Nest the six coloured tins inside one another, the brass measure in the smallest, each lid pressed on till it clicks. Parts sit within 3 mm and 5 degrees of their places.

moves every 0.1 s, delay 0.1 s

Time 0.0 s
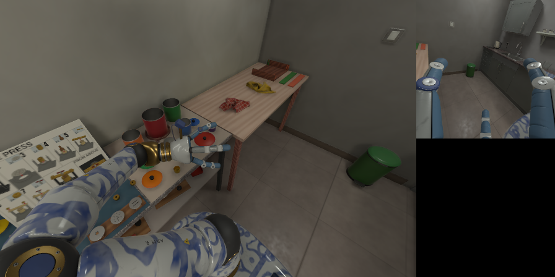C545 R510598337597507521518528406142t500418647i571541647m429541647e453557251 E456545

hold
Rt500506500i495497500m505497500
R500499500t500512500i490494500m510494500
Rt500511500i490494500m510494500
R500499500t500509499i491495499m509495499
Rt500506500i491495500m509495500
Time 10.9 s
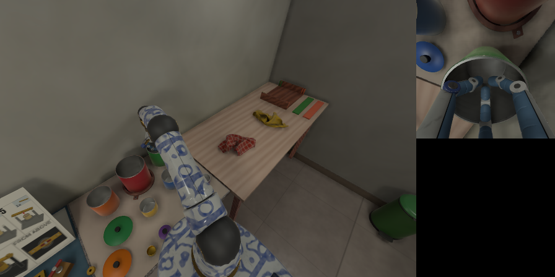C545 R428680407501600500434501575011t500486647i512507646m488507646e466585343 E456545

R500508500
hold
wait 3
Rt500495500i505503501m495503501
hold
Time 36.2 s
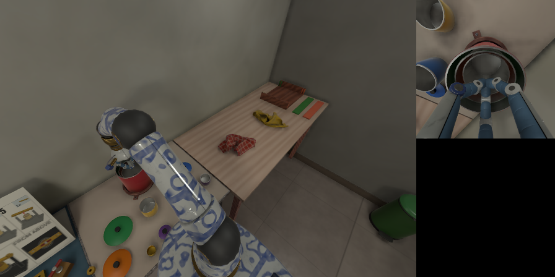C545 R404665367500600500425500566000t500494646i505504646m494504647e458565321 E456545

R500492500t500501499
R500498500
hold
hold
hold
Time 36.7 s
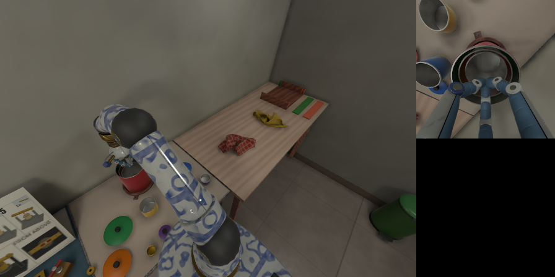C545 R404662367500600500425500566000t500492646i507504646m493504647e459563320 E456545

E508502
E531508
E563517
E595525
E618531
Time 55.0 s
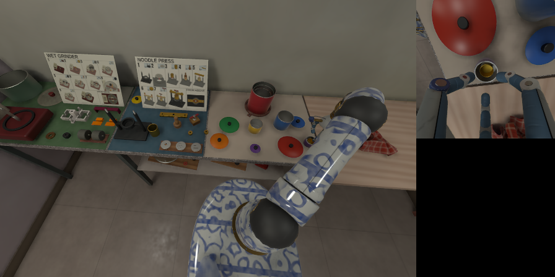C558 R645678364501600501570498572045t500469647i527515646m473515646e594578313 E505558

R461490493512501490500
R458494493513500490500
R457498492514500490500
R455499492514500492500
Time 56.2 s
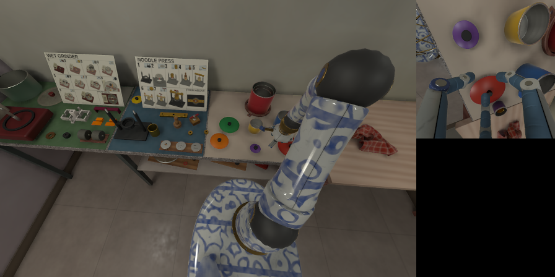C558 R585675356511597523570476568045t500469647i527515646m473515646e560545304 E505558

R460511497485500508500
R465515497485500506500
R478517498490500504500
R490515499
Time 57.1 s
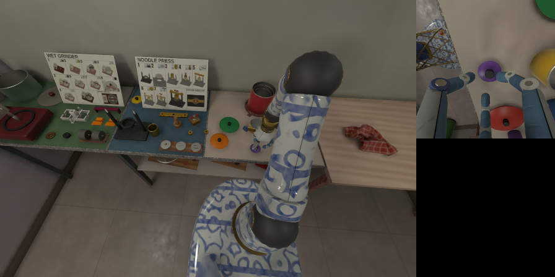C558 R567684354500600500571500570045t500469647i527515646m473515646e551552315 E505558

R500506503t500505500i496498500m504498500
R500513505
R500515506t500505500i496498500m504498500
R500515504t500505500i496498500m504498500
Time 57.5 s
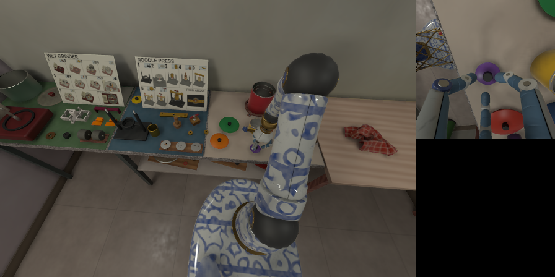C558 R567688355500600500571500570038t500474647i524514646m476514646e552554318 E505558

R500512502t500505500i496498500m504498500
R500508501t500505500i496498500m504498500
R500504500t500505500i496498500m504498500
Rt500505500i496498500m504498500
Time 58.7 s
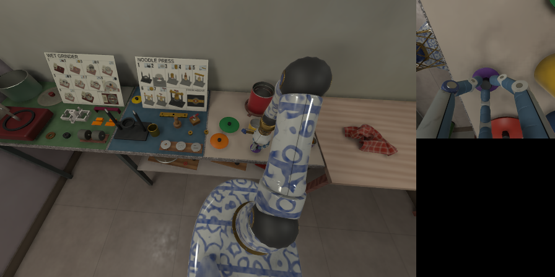C558 R567693356500600500571500570016t500485646i514509646m486508646e553558321 E505558

R500498500i470482477
R501492500
R503484500501500499500m530484477
R511473500506500498500
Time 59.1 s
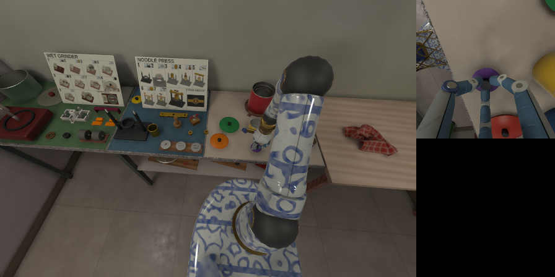C558 R567690356500600500571500570015t500486645i514508646m486508646e553557320 E505558

R522465501512500496500
R534469501515500494500
R541478502516500492500
R545486503515500491500
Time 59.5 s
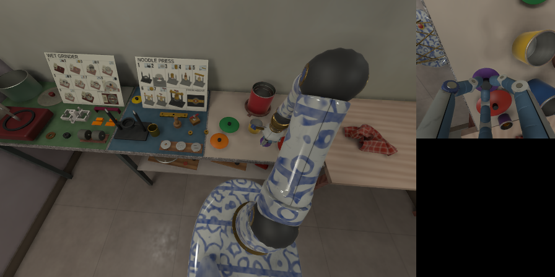C558 R579677357508598519570481569015t500486645i514508646m486508646e556547309 E505558

R547491502513500490500
R549494503510500490500
R550496504506500492500
R551497505500501495500
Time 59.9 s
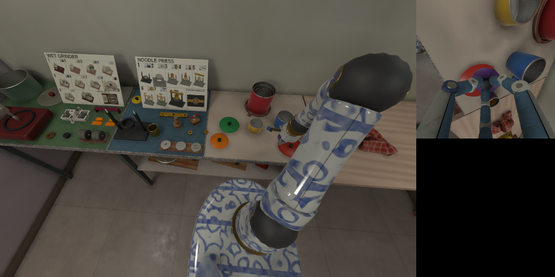C558 R601673359521591536566460564015t500486645i514508646m486508646e566545302 E505558

R552499505494501499500
R551499505489500504500
R550500505487500507500e528523509
R549501506486500508500i470483477m531485477e531530512
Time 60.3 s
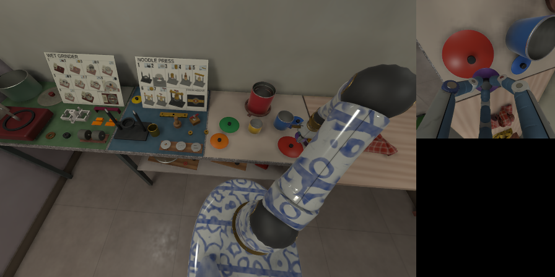C558 R624673361519595525567469567015t500486645i514508646m486508646e576551304 E505558

R547502506486500509500
R545505506487500510500
R540507505489500510500
R528509503493500506500
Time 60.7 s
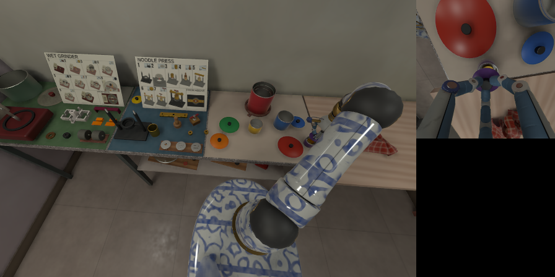C558 R644675362504600504570494571015t500486645i514509646m486508646e591568310 E505558

R515510502
R505506501500500500500
hold
hold
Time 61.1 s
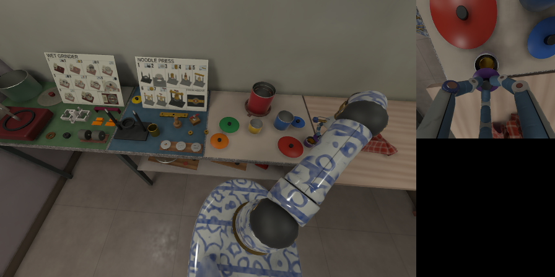C558 R650679363500600500570500572015t500486645i514509646m486508646e597581313 E505558

hold
hold
hold
R496501501
R491504502
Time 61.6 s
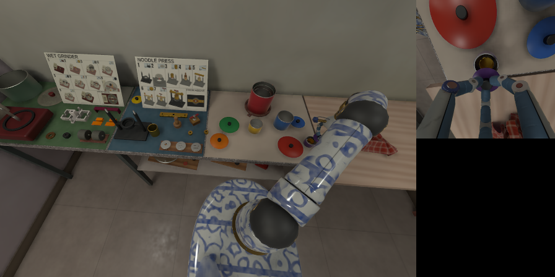C558 R650679363500600500570500572015t500486645i514509646m486508646e597580312 E505558

R489505503
R490505502
R493507501
R495508501
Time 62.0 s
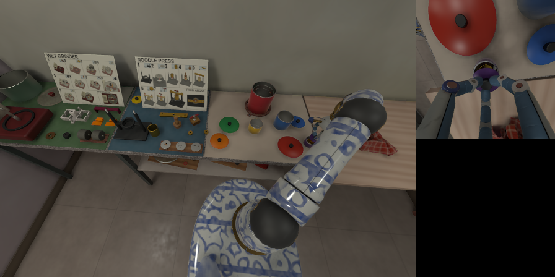C558 R646681364500600500570500572015t500486645i514509646m486508646e595579313 E505558

R497510501
R499511500
R500511500t500523486i470484477m531486477
R500512500
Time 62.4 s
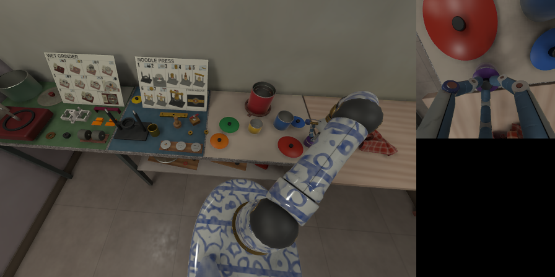C558 R644685364500600500570500572015t500486645i514509646m486508646e595581315 E505558

R500516500
R500519500i471483478m529483478
R500519500
hold
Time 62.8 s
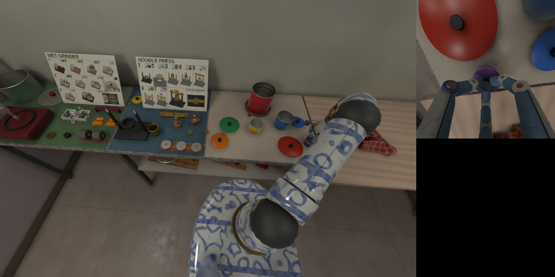C558 R645686365501600501570499572014t500487645i514509644m486508644e596582316 E505558

hold
R500512499
R499505499
R499495500
R496483499
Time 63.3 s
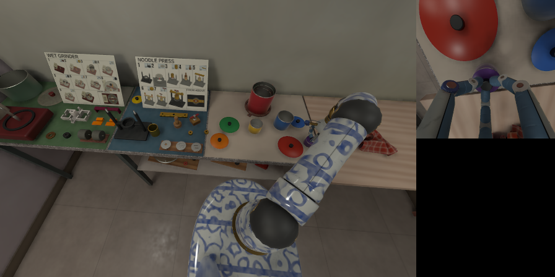C558 R645686364500600501570499572015t500487645i514509645m486508645e596581315 E505558

R486470499
R474465498
R463470499
R455476500
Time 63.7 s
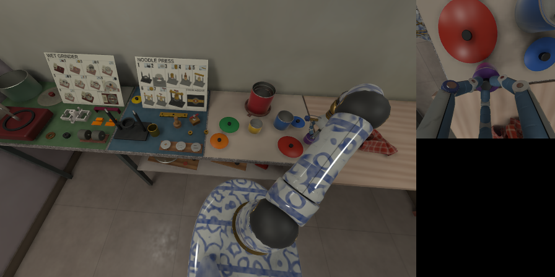C558 R638675364500600500570499572015t500486645i514509645m486508645e590571313 E505558

R451481503
R449486507499499501500
R449490511
R450492515500499500500
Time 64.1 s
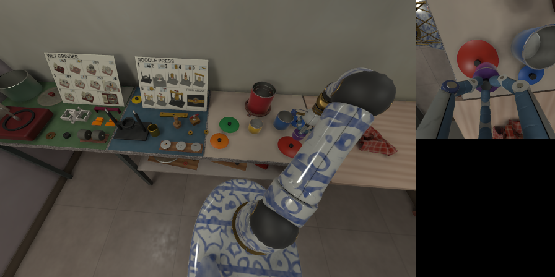C558 R617667365500600500569500572015t500486645i514509645m486508645e578558311 E505558

R451493519
R452495522
R454497525
R457498528500499501500
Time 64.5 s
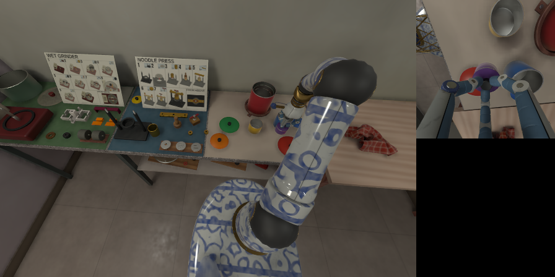C558 R595664374501600500569499573015t500486645i514509645m486508645e566554314 E505558

R463501528
R469505525
R480508517500500500500
R490508509
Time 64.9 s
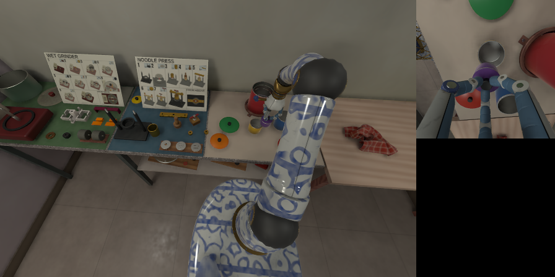C558 R578665386500600500568500573015t500486645i514509645m486508645e559558320 E505558

R497504503
hold
R500500500
hold
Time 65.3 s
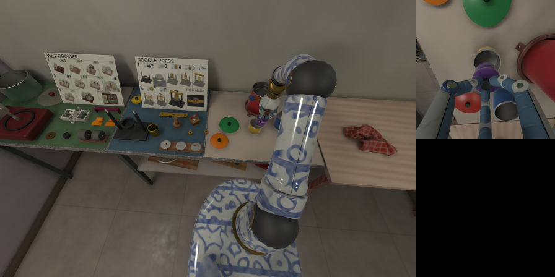C558 R576667388500600500568500573015t500486645i514509645m486508645e558560322 E505558

hold
Rt500524486i472482479m530484478
hold
hold
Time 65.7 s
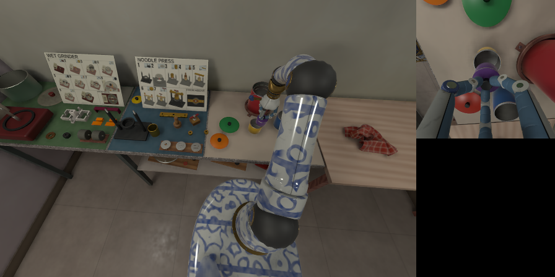C558 R575667388500600500568500573015t500486645i514509645m486508645e558561322 E505558

hold
R496500501
R493501502
R491501503
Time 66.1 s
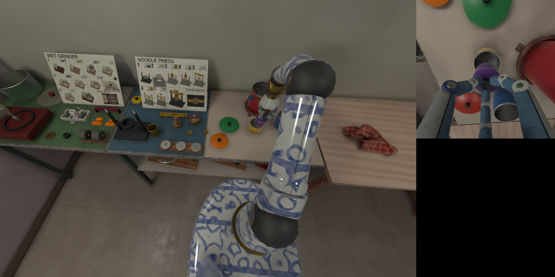C558 R574668388500600500568500573015t500486645i514509645m486508645e557561323 E505558

R492502503
R493502502
R495503501
R498506500
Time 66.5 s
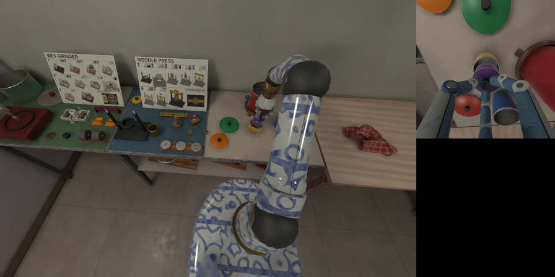C558 R571669390500600500568500573015t500486645i514509645m486508645e556561324 E505558

R500509500
R500516500
R500522499
R500523500
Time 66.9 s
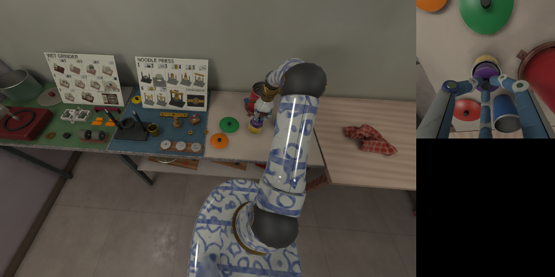C558 R571675390500600500568500573015t500486645i514509645m486508645e556564325 E505558

R500520500
R500513500
R500506499
hold
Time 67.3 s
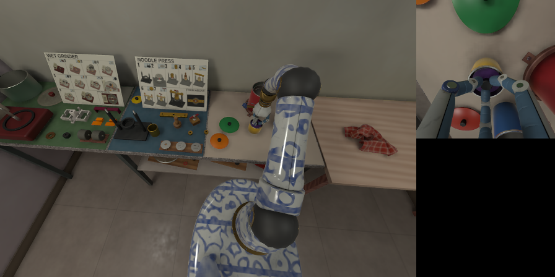C558 R571683390500600500568500573015t500486645i514509645m486508645e556568328 E505558

R500500500
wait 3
Rt500513494i484490491m516491491
Rt500501500i499500500m501500500
Rt500499500i501500500m499500500
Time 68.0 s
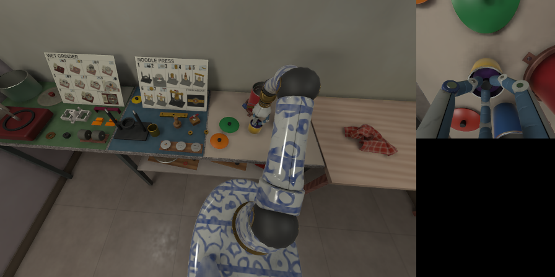C558 R571683390500600500568500573015t500486646i514509645m486508645e556569329 E505558

Rt500499499i501501499m499501499
Rt500498499i501500499m499501499
Rt500498499i502501499m499501499
Rt500497500i502501500m499501500
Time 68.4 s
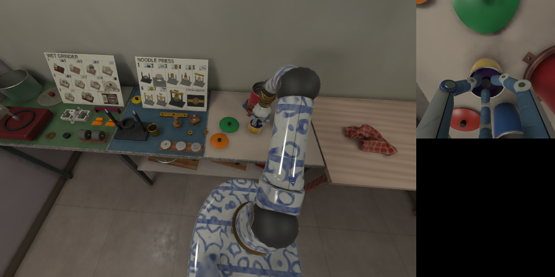C558 R571683390500600500568500573020t500483645i516510645m484510645e557569329 E505558

Rt500496501m498501501
Rt500496501i501500501
Ri501500501m498501501
R500499499
R500498500
R500493500
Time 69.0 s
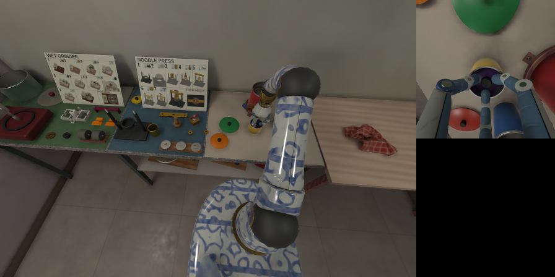C558 R571683390500600500568500573027t500478646i519511646m481511646e556568328 E505558

R500486500
R500482500t500499500
R500481500
R500485500
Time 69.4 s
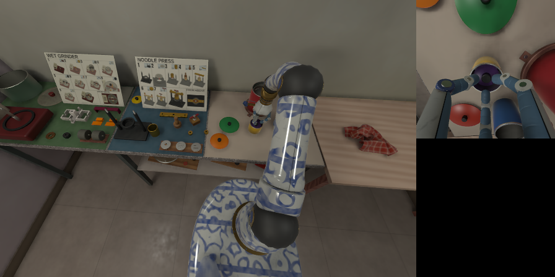C558 R571677390500600500568500573028t500478646i519511646m481511646e556566327 E505558

hold
hold
R500500500
hold
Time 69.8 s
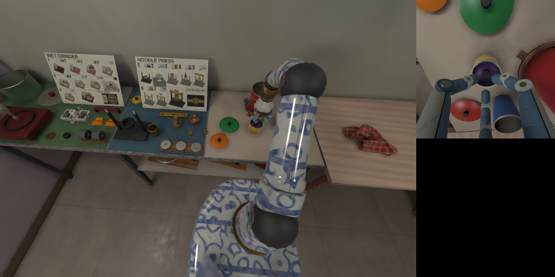C558 R571674390500600500568500573028t500477646i519511646m481511646e556564325 E505558

hold
R499491500t500494500i506504500m494503500
R495482498500499500500t500492500i508505500m492504500
R483474494503494501500
R469469490506490502500
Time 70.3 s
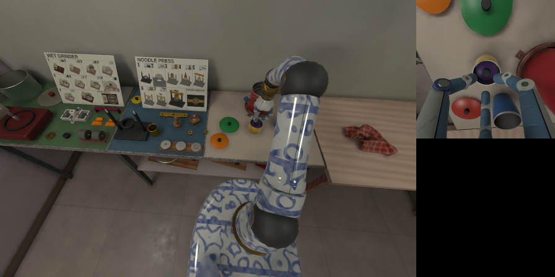C558 R570670389500600500568500574038t500473646i523513646m477513646e555561324 E505558

R461469487507487502500
R457473486508485502500
R456478486509484502500
R457480486509484502500
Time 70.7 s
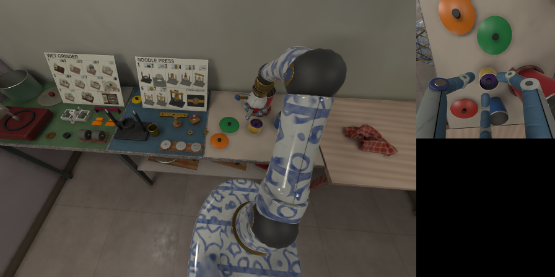C558 R553657384497599511552492585045t500469646i527516646m473515646e550548311 E505558

R458482486509484501500
R458483486510484501500
R458484486510485501500
R457483486510485500500
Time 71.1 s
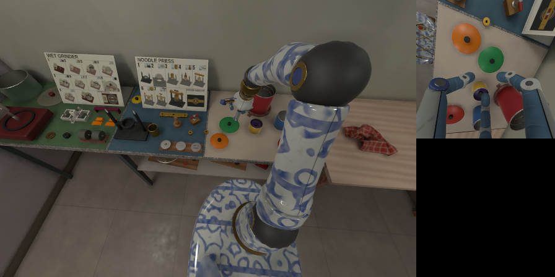C558 R534648379491596525530479593046t500469646i527516646m473515646e545539299 E505558

R455483486510485499500
R454483485510486498500
R454482485510487498500
R456483486509488498500
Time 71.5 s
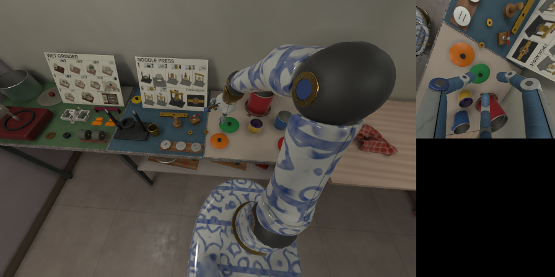C558 R514641373486592537508464593046t500469646i527516646m473515646e540534287 E505558

R466487490505492499500
R478492494502497500500
R490496497
hold
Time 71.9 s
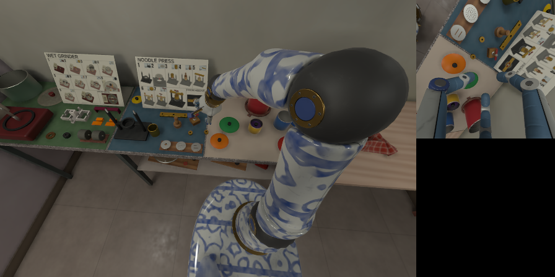C558 R498635368483588544496455589046t500469646i527516646m473515646e536532281 E505558

hold
hold
hold
B501504500
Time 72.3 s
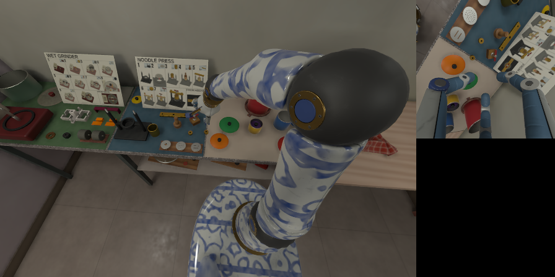C558 R498634368483588544496455589046t500469646i527516646m473515646e536532281 E505558

B503510500
B506517500
B509524500
B511531500
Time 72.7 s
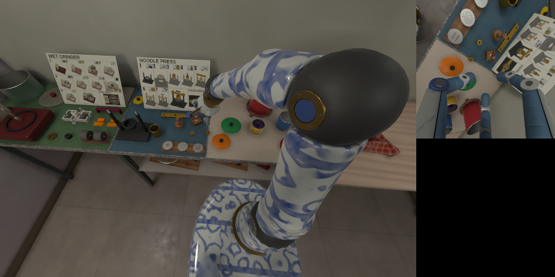C558 R498634368483588544496455589046t500469646i527516646m473515646e535532281 E505558

B512537500
B514542500
B516547500
B518552500
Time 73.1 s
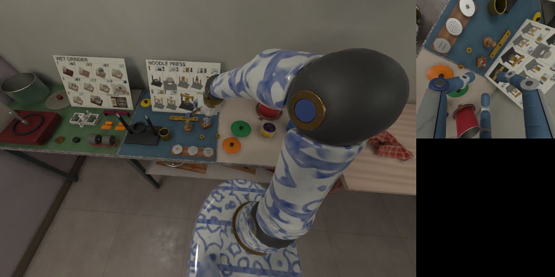C558 R498634368483588544496455589046t500469646i527516646m473515646e535532281 E505558

B519555500
B520558500
B520560500
B521562500
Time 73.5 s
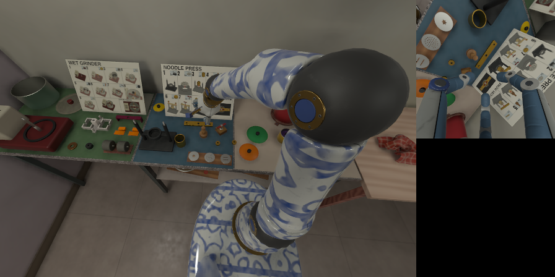C558 R498635368483588544496455589046t500469646i527516646m473515646e536532281 E505558

B521562500
B521562500
B521561500
B520559500
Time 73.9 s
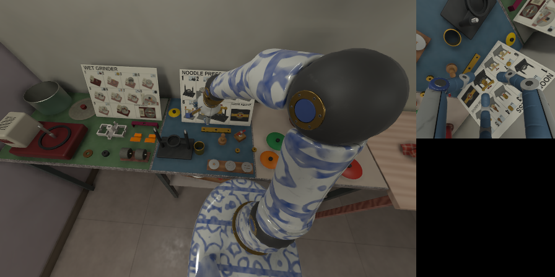C558 R498635368483588544496455589046t500469646i527516646m473515646e536532281 E505558

B519556500
B518552500
B517548500
B515544500
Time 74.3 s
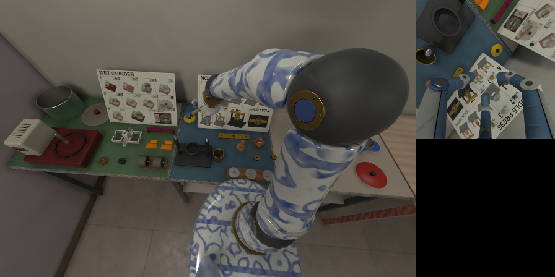C558 R498635368483588544496455589046t500469646i527516646m473515646e536532281 E505558

B513538500
B511532500
B509525500
B506519500
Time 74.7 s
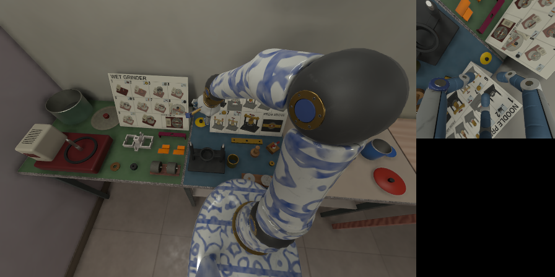C558 R498635368483588544496455589046t500469646i527516646m473515646e536532281 E505558

B504512500
hold
hold
hold
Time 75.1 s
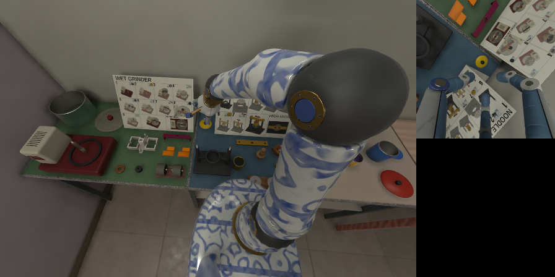C558 R498635368483588544496455589046t500469646i527516646m473515646e536531280 E505558

hold
hold
hold
R500507504499499499500
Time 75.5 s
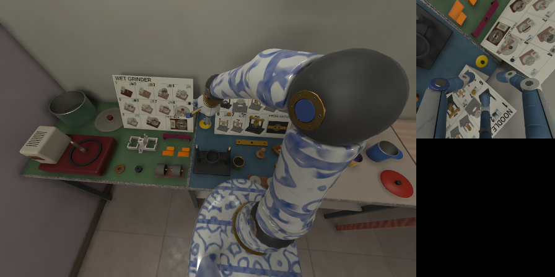C558 R498635368483588544496455589046t500469646i527516646m473515646e536532281 E505558

R498515510498497498500
R498523517496493495500
R498529520495489492500
R498529519495486491500
